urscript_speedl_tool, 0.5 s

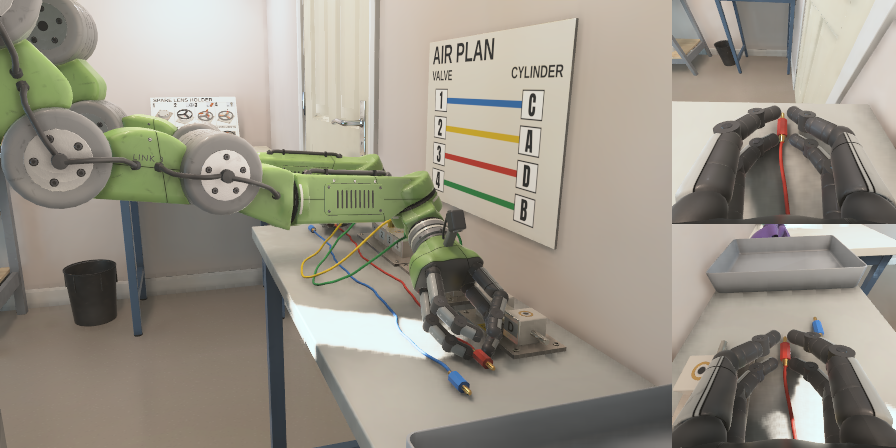R 169 294 604, 23 50 -84, -97 1 -26, 6, tips 18 -11 147, 18 12 147, -18 13 146, -18 -15 147. L -2 294 1241, -22 50 84, 97 0 26, 6, tips 18 10 147, 18 -11 147, -18 -13 146, -18 14 147. Base. Camera 321, 0 24 97, 100 1 0

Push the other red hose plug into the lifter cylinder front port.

speedl(in_tool([0.000, 0.000, 0.000, 0.00, 0.00, 0.00]), a=5) # right
rq_move(254) # right
set_thumb([0.000, 0.007, -0.002]) # right
set_index([0.000, -0.007, -0.001]) # right
set_middle([0.000, -0.004, -0.001]) # right
set_ring([0.000, 0.001, 0.000]) # right
speedl(in_tool([0.000, 0.000, 0.000, 0.00, 0.00, 0.00]), a=5) # left
rq_move(255) # left
set_thumb([0.000, -0.012, -0.003]) # left
set_index([0.000, 0.014, -0.005]) # left
set_middle([0.000, 0.012, -0.003]) # left
set_ring([0.000, -0.012, -0.006]) # left
set_base([0.000, 0.000, 0.000])
